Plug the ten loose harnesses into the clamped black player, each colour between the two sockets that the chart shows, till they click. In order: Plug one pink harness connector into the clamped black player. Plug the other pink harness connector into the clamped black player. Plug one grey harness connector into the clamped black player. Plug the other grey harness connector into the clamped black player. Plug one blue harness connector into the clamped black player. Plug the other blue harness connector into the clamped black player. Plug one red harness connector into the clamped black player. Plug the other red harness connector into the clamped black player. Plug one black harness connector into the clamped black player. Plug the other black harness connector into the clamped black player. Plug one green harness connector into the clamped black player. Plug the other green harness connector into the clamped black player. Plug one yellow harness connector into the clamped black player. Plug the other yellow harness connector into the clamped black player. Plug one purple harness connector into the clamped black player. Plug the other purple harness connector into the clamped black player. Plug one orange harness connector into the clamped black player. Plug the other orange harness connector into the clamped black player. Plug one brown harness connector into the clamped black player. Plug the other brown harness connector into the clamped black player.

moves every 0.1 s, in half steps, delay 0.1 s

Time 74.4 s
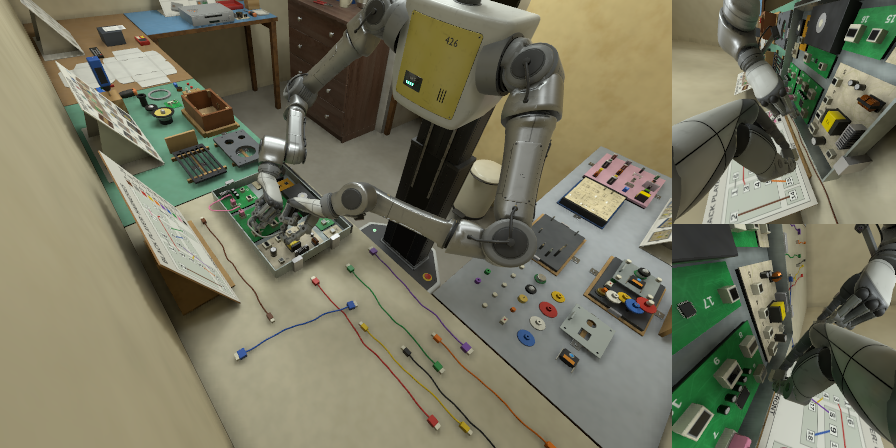C548 R452677405444566450564497424004t516537634i517566635m507548567r489546560e477635533 L477662382445572458564504423007t516467634i517436635m507451567r489453560e602625353

R503510503t505538481 Lt505480493
R503508500500502500500t505538481 Lt505480493
R503506500t505538481 Lt505480494
R503506500t505538481 Lt505480494
R501506501t505538481 Lt505480494
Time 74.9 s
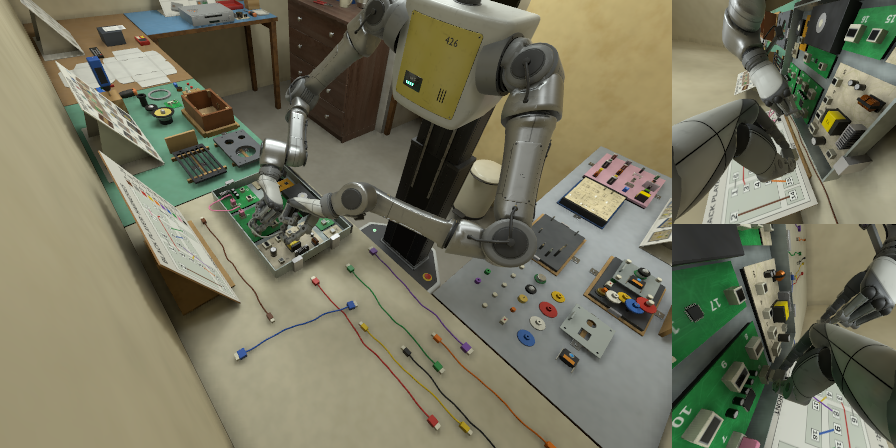C548 R452679405444567451563496423004t516537634i517566635m507548567r489546560e479637533 L477662382445572458564504423007t516467634i517436635m507451567r489453560e602625353

R501508501t505538481 Lt505480494
R501510501t505538481 Lt505480494
R501512501t505538481 Lt505480494
R501512501t505538481 L500498500t505480494
Rt505538481 Lt505480494
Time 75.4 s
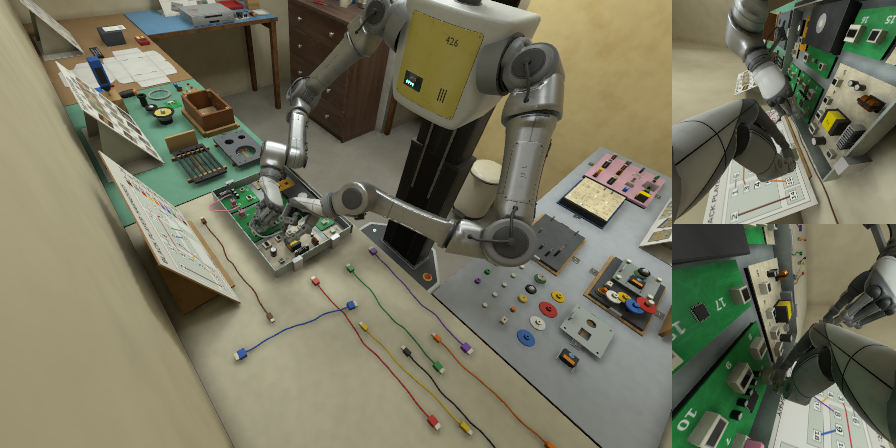C548 R452681405444566450563496423004t516537634i517566635m507548567r489546560e479637533 L478662382445572458564504423007t516467634i517436635m507451567r489453560e601625353

Rt505538481 Lt505480493
Rt505538481 Lt505480493
Rt505538481 Lt505480493
R501512501t505538481 Lt505480494
R500516500t505538481
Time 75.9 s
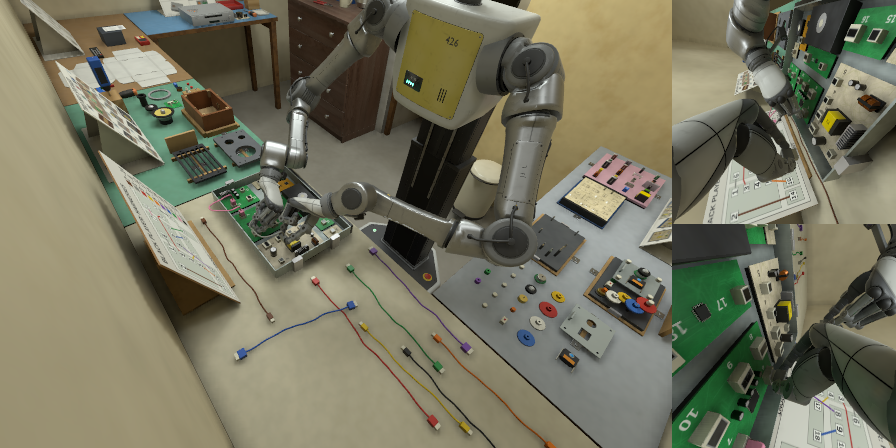C548 R452681405444566450563496423004t516537634i517566635m507548567r489546560e479637533 L477662382445572458564504423007t516466634i517436635m507451567r489453560e601625353

R500518500t505538481
R500518500t505538481
R500512500t505538481
R503512503t505538481e506506497
Rt505538481e506506497
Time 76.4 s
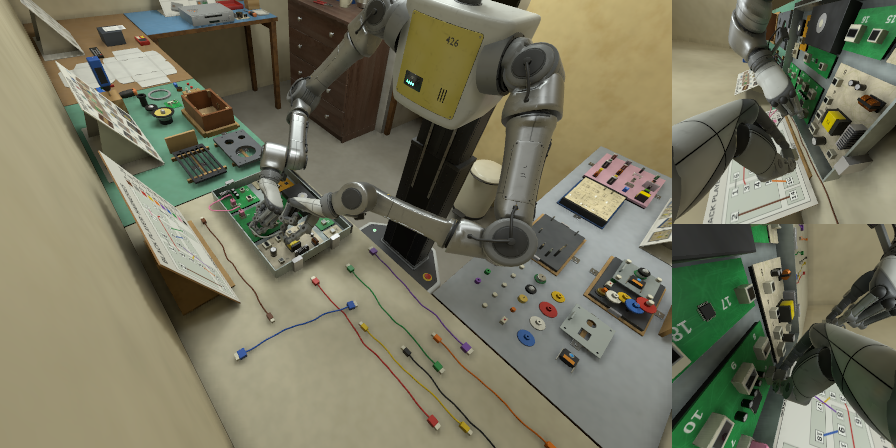C548 R452682405444566450563496423004t516537633i517566635m507548567r489546560e480638532 L478662382445572458564504423007t516467634i517436635m507451567r489453560e601625353

Rt505538481
Rt505538481
Rt505538481
Rt505538481
R501506501t505538481
R501500501t504533486i507465483
R501498501t501514496i502484495
Rt500499500i499500500
